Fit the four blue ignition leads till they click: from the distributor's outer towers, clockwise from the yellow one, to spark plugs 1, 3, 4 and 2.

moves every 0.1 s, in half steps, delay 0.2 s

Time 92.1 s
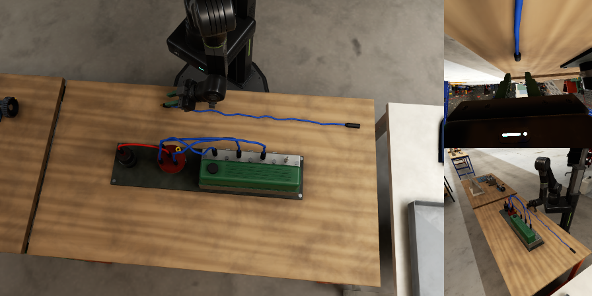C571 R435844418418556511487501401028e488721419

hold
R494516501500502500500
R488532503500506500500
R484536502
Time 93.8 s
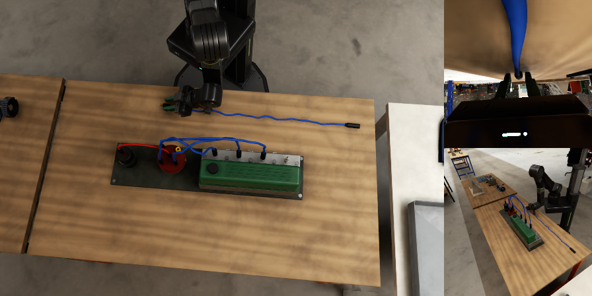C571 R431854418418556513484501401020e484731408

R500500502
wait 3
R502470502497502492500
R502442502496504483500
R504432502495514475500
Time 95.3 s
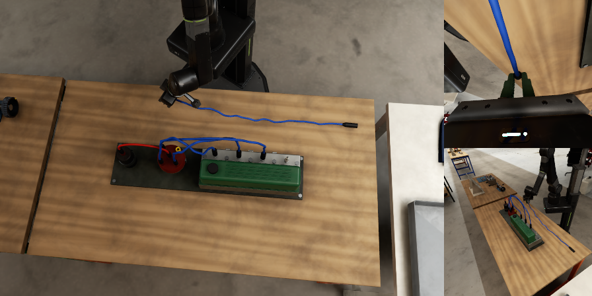C571 R436832416465591521448500414014e472701447

R514454486470538464500
R515456480466538468500
R514458469463536469500
R513464445461534471500
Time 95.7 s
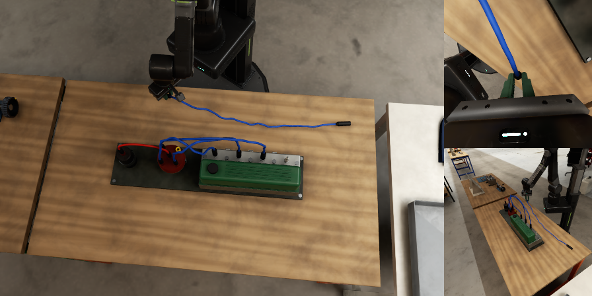C571 R440821412498600502424500435014e467694468

R510474419459530473500
R509484392457528475500
R509490376457526477500
R512496383462520483500
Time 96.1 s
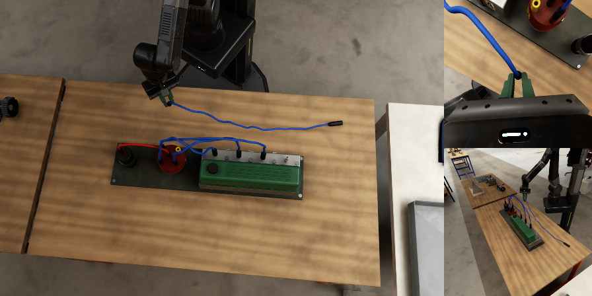C571 R442816399513596475412500452014e466694472

R517504397469514488500
R522510416481506492500
R523514430489502495500
R521518444
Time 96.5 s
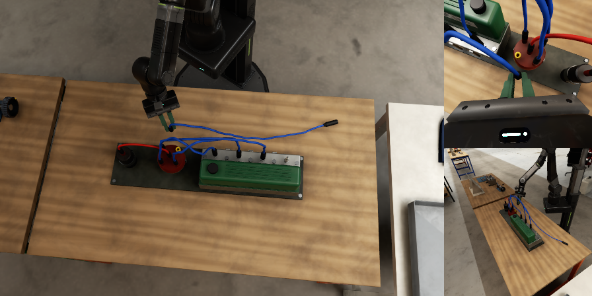C571 R445816375519585450406500465014e463696462

R517520458496500500500
R511514477496500500500
R505504495
hold
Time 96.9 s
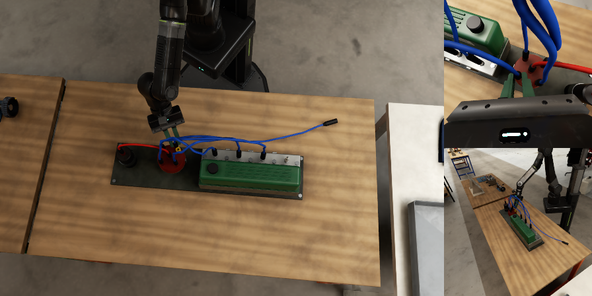C571 R449819364520582447406500465014e462700452

hold
hold
hold
hold
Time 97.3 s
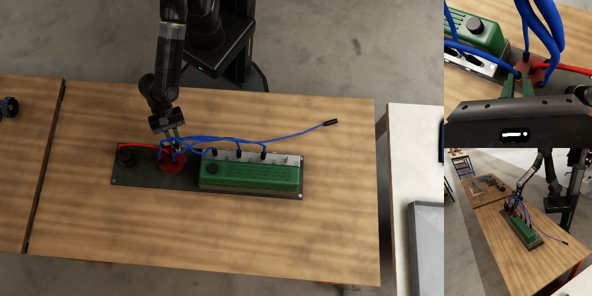C571 R449820363520582446406500465014e462700451

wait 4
R502502500
R502506500
R500510500
R500512502
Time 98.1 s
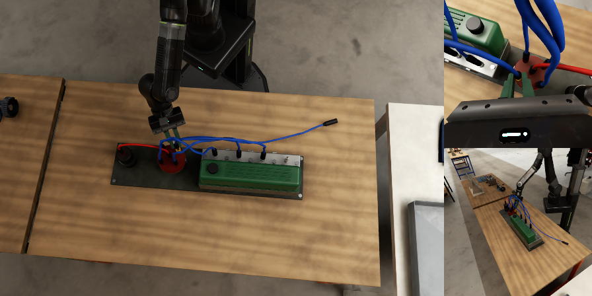C571 R449820363520582446406500465014e462700450

R500514502
R500516502
R500520502
R500522502
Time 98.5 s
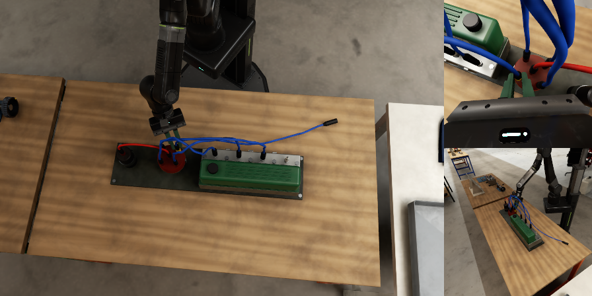C571 R449822363520582446406500465014e462701448

hold
R500514500
hold
hold
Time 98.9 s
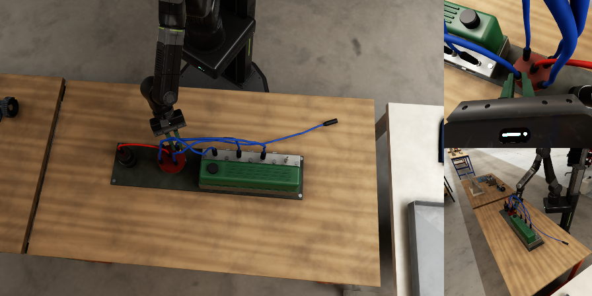C571 R449825363520581445406500465014e461702446

R500502502
R500494502
hold
hold
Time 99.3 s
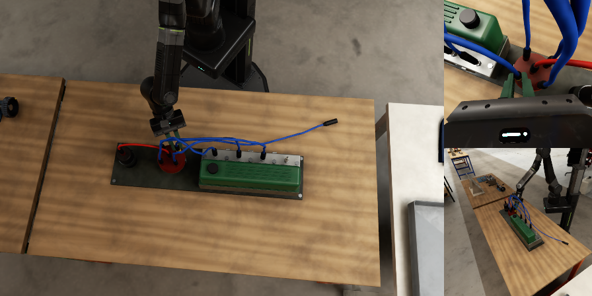C571 R449825363520581446406500465014e461702447

hold
R500494502498500500514
hold
hold
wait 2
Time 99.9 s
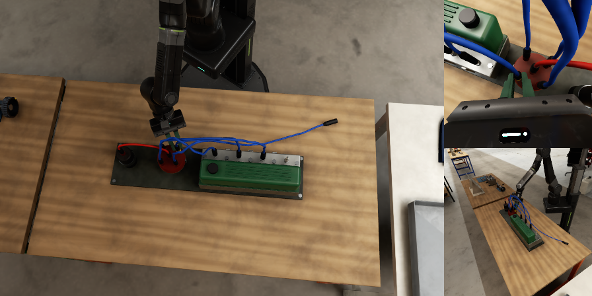C571 R449825363520582446406500465014e461702447

hold
hold
hold
R490486531502500500500
R478472562504500500500
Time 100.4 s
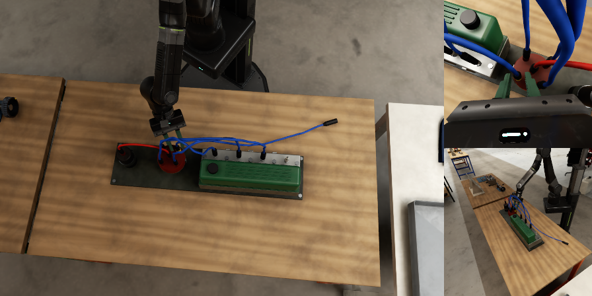C571 R449824363520582446406500465028e461702447

R467470591506500503500
R461478608510500503500
R461480618514500504500
R474478614518504500500
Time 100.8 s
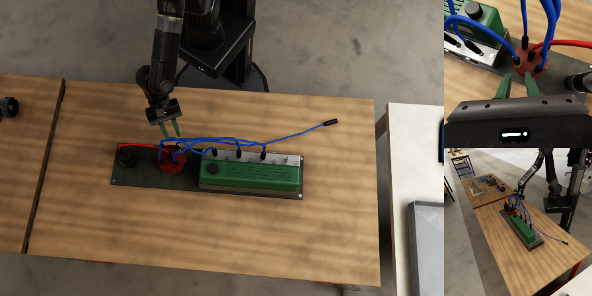C571 R445820374519583448406500465028e461698457

R522474583521512491500
R573472543523522479500
R608472507520528470500
R621476487518530468500
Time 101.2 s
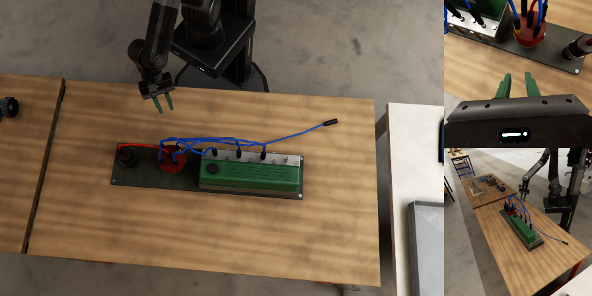C571 R442815396519588457405506469028e465693474

R625480479518530468500
R627484479520530468500
R627488481522528468500
R629490482524528467500
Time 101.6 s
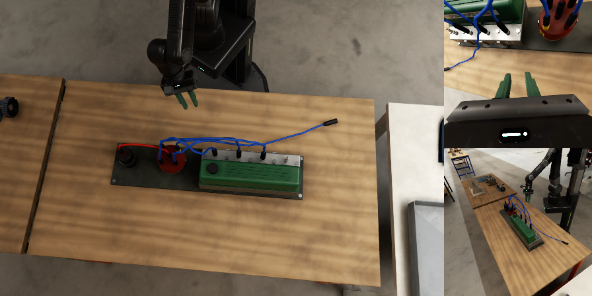C571 R466810395530588464405529492028e470693480

R629496486526530469500
R628500490530530471500
R630504492531528474500
R630508494533528474500
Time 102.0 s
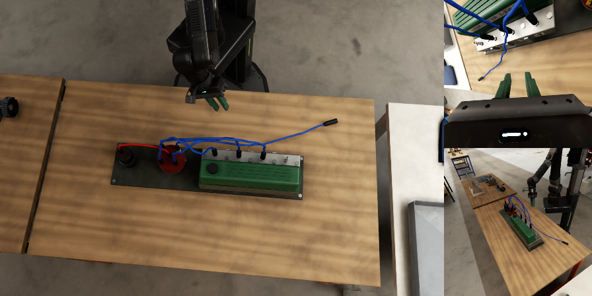C571 R493808392542586472414548519028e473693476

R627514496535528476500
R627518497535528478500
R627522501536528482500
R626526505540526485500
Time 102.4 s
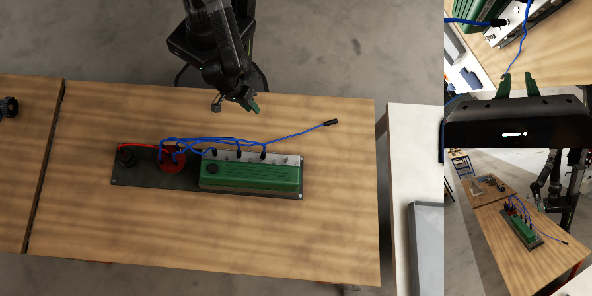C571 R520810390552584483430553549028e479695467

R624530507540524485500
R622532507540524487500
R620536511541524491500
R619540513543524495500
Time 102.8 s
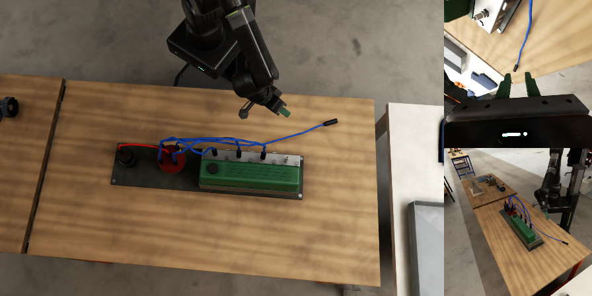C571 R546816391558581495448542574028e491700455

R617544514543522495500
R615548516541520493500
R597562514536514488500
R577576511530510482500
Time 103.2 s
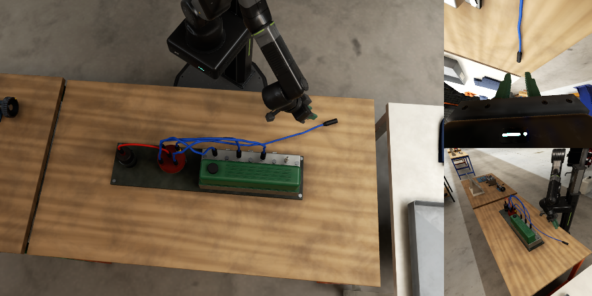C571 R571824393562578509464518591028e506709444

R546576506521506478500
R518564502511504479500
R502536502504502486500
R500512502
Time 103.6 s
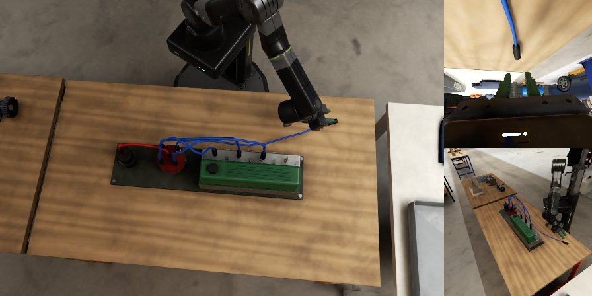C571 R588839395571568521472500596028e518722432

hold
hold
hold
hold
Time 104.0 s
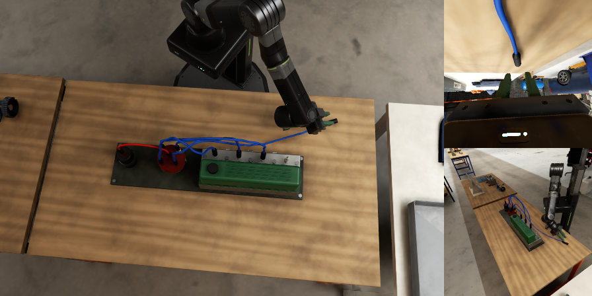C571 R588843396575563521473500596028e519726427

R505516505
R513532508500498498500
R515538508
R511532507500500498500
R509528505
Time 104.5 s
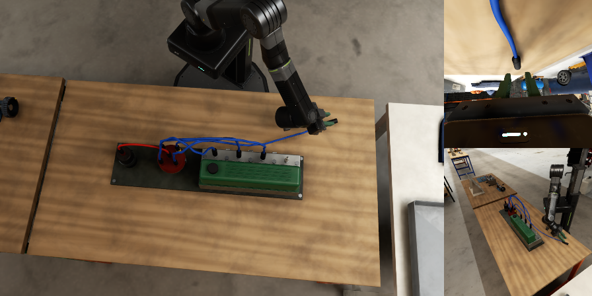C571 R590848396575563522472500596028e522731425

R509526505
R506516503
hold
R498498500
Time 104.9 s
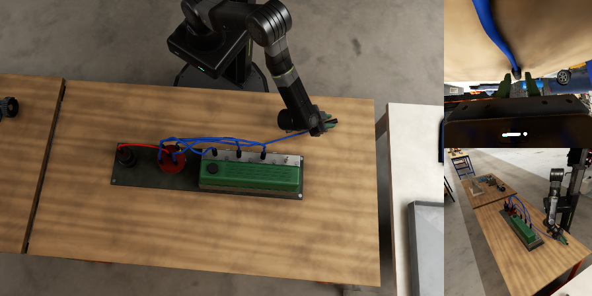C571 R593854397575562522472500596028e524734423

hold
R498498502500500500472
hold
hold
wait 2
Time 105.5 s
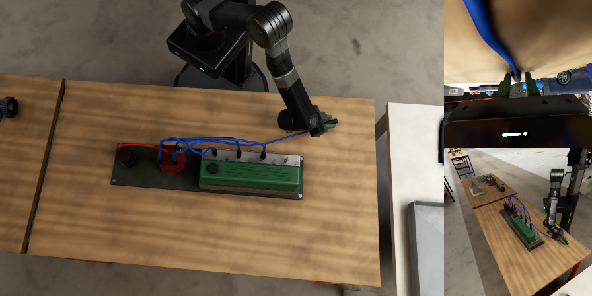C571 R593854397575562522472500596028e524735423

hold
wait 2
R496466500497500508500
R492434501496496516500
R479416506490488529500
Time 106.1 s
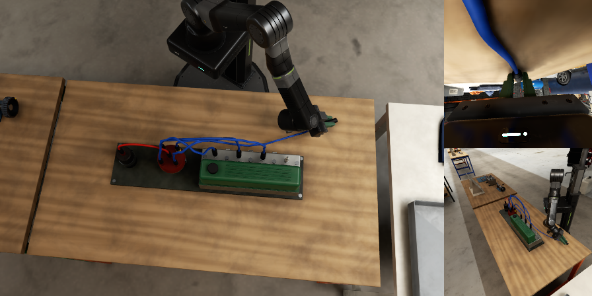C571 R593854397575563522472500596017e524735423

R467418508487482539500
R457418509482478544500
R451422508478474548500
R449424506476472547500
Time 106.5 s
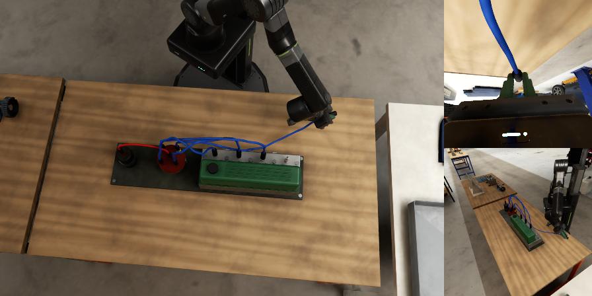C571 R588837398557579523463500593017e521721436

R449428502474472547500
R449440490470474547500
R449454476468474546500
R449472455466474544500
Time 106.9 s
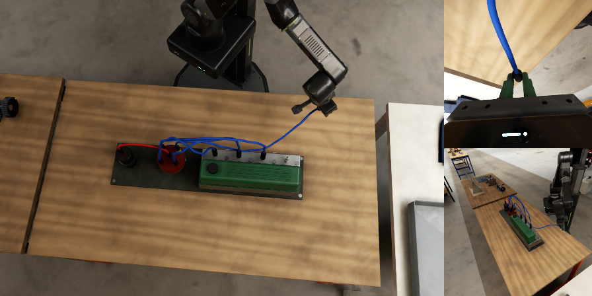C571 R577821399523596515445500584017e517711449

R449488439465476542500
R450496431463478540500
R450498429461478540500
R452496430459476537500
